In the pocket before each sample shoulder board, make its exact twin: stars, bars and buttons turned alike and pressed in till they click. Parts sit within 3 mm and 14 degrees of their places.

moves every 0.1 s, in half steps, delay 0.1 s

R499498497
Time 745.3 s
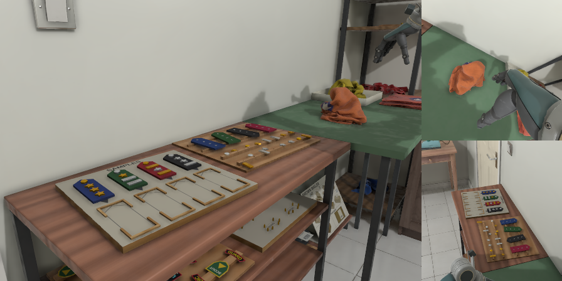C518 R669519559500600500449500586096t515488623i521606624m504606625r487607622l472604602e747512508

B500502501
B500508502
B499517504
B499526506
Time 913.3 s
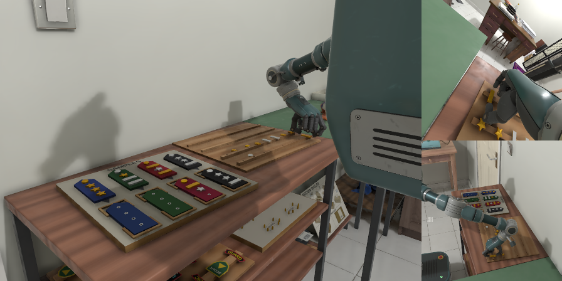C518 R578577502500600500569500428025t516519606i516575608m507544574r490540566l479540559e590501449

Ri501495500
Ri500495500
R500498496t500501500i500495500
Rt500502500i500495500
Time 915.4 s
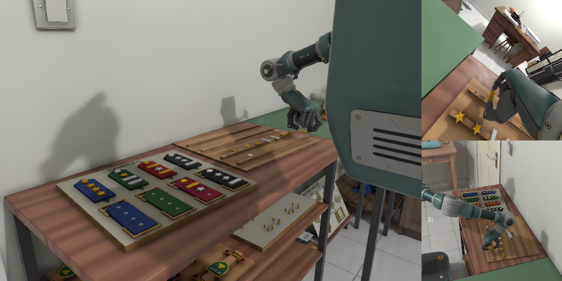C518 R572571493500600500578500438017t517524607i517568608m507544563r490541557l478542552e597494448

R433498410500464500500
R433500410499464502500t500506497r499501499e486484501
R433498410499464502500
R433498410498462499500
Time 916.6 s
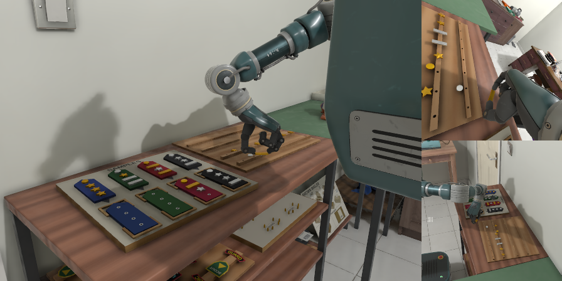C518 R530570439500600501599500513018t517524607i517568609m507545562r489542556l478542551e574486447

R435500411498462499500
R433502410500462500500
R432504411499464502500
R433508410499464502500e410508459
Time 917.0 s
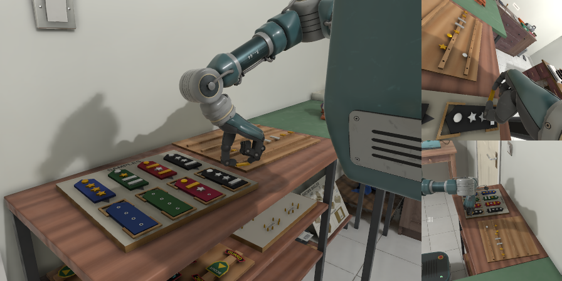C518 R516570421501600500592499539018t517524607i517568609m507545562r489542556l478542551e556487442

R437510415499464502500e413504451
R444510423500468500500e425510454
R455508439500474500500e441512459
R468506457499482502500
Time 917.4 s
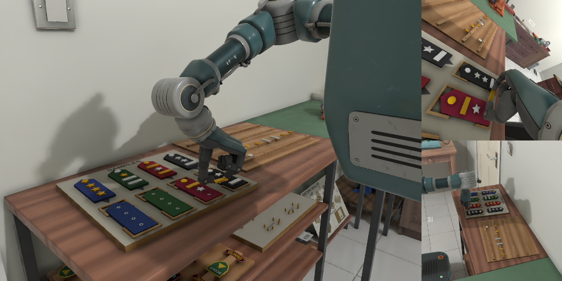C518 R503572404500600500579500561018t517524607i517568609m507545562r489542556l478542551e538489433

R482506475499490502500
R493502489
hold
R501500498
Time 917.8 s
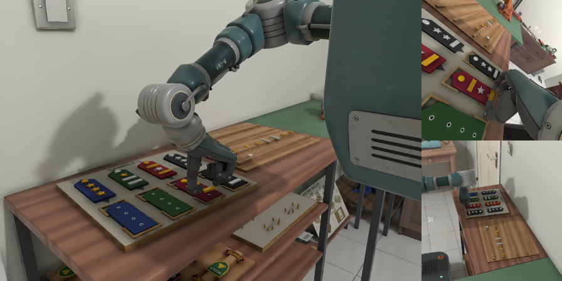C518 R498573398500600500573500568018t517524607i517568609m507545562r489542556l478542551e532490428

hold
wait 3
R500504500
R501508503
R501512503
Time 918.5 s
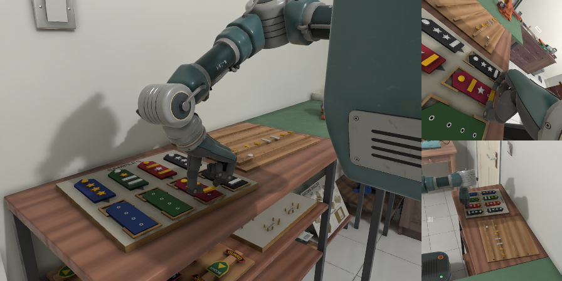C518 R498574398500600500574500568018t517524607i517568609m507545562r489542556l478542551e532490429

R500510500
R501506498
hold
hold
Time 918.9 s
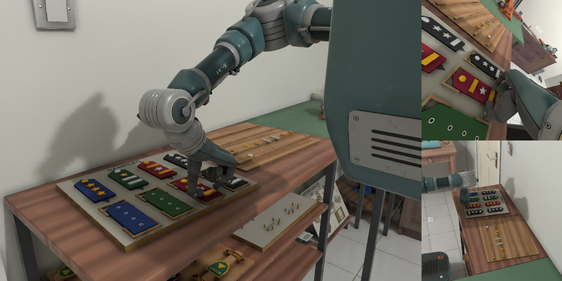C518 R498576399500600500574500568018t517524607i517568609m507545562r489542556l478542551e532491429

hold
Rt500503499i501496499
R499502497t499500500i500499500
Rt500499500i500501500
Rt500498500i500502500
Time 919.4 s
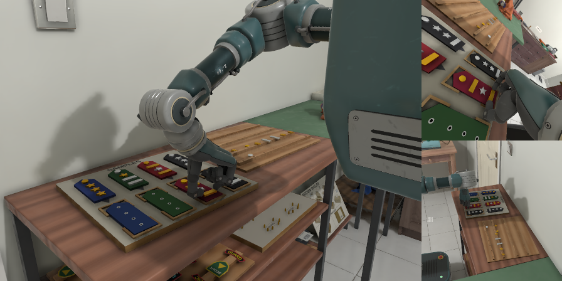C518 R499576399500600500574500568018t517524607i517568609m507545562r489542556l478542551e532492429

Rt500497500i500503500
Rt499496500i499504500
Rt499498500i499504500m500499505r500498503l500499503
Ri500503499m500499506r500498506
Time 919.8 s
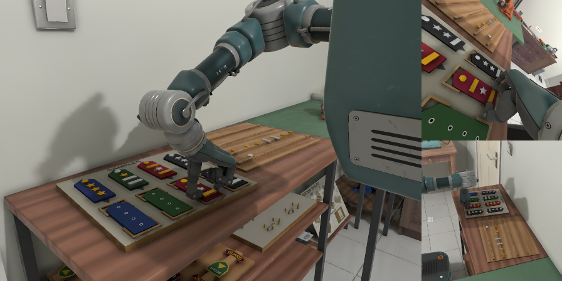C518 R498576399500600500574500568023t517520607i517572609m507545563r489542556l478542551e532492429

Ri500501499m500500506r501498506l501497504
Rm500500506r500500503l501499504
Rm500500505r500500502l501499504
R502498497t500500499m500499504r500500502
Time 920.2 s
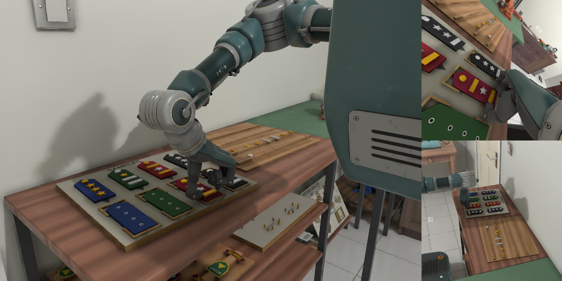C518 R498576399500600500574500568024t516520607i517573608m507544570r490540562l479539556e532492429

R502492497r500500502
R499486497m500500501r500500502l500500502
R490484489496498507500r500500502
R475490473485498517500
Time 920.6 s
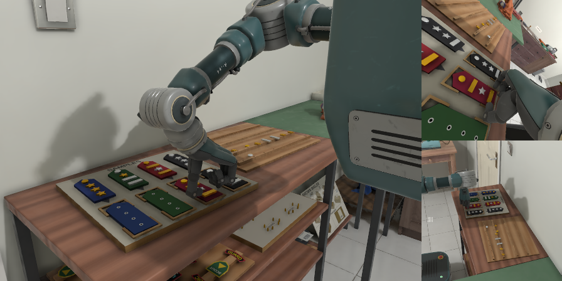C518 R499575398500600500574500568023t516520606i516573608m507543574r490540564l479539559e532491429

R472500469484500518500
R484516481491500511500
R495528492
R500532496
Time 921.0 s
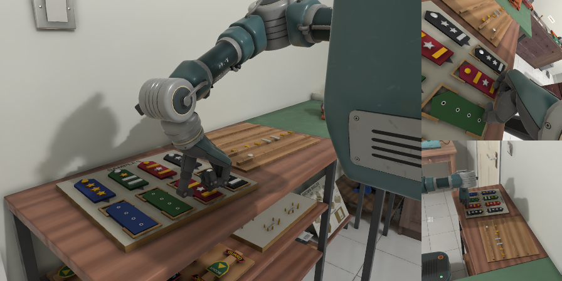C518 R494575394490599491572513568023t516520606i516573607m507544574r490540566l478539560e534492430

R500534496497500501500
R498530496i499502505
Ri498504507
Ri498505508
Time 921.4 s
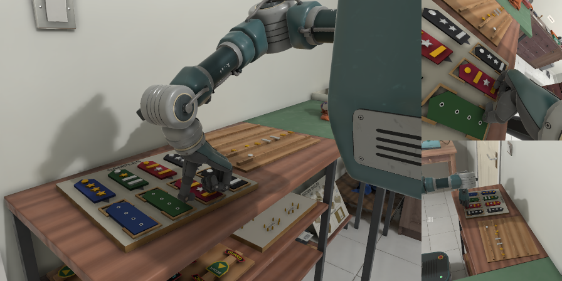C518 R495577394490599493573512568022t516520606i518570602m507544574r490540566l478539560e533493430

Ri498505509
R495514492i498504507
R495492492t500503500i499501505m500500499r500500499l501500499
R497484493t501506499i500498502m500500497r500500497l501500497
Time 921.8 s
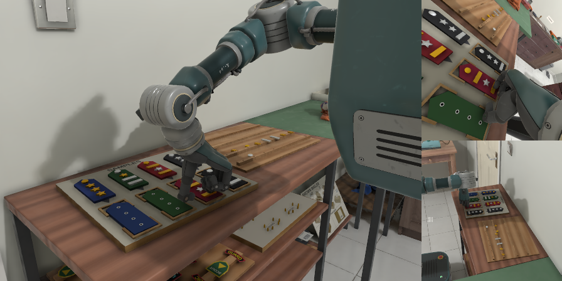C518 R494576394491599493573511568022t516520606i517571604m507544574r490540566l478539560e533493429

R500484496t501507499i501495500
R504484498t501506499i501494499m500500497r500500497l501500497
R504482500t500497501i500502501m500500503r500500502l500500502
R507480511500500500500r500500502l500500502
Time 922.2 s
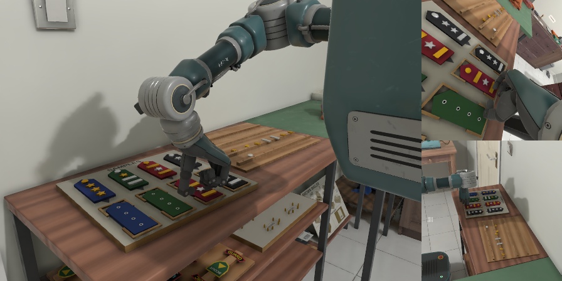C518 R494573394490599491572514568013t517527605i518567606m507544570r490540562l479539557e534490430

R514480527501500498500i499504501
R526484546502500497500r500500502l500500501
R536488567505500496500
R544492581505500496500
